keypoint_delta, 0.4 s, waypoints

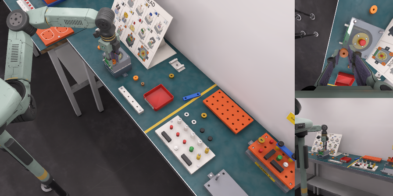R -189 1017 899, 0 100 0, 57 0 82, 24. Base. Camera 1144, -2 83 56, 100 3 0

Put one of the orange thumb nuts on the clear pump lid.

R500508500499501507501500493 B500500500
